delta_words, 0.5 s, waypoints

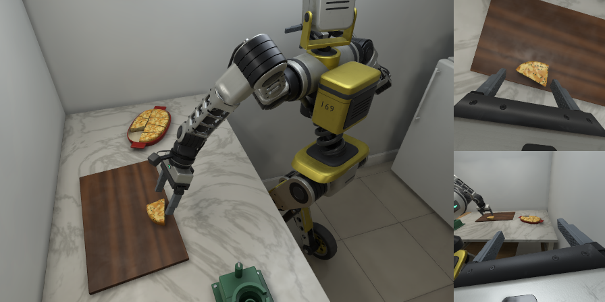R 277 472 1296, -93 7 -37, -37 -17 91, 110. L -175 680 613, -40 88 -27, -44 7 90, 92. Base. Camera 760, 0 64 77, 100 0 0

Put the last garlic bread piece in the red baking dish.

R right 0 L left 17 down 28 near 6 tipaway 16 ccw 5 tipright 22
